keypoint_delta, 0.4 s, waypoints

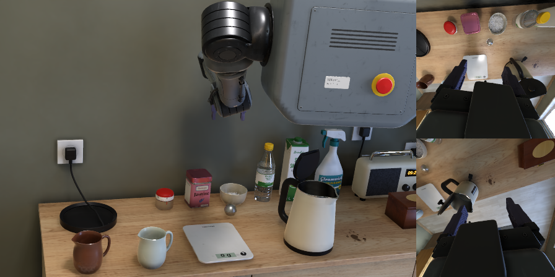R 536 562 1796, -1 100 0, 99 1 16, 90. L 116 603 1851, 4 100 4, 100 -4 5, 81. Camera 1761, 3 35 94, 100 -8 0

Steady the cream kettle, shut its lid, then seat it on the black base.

R446500487564499512425499503 L524544447502487511564499550
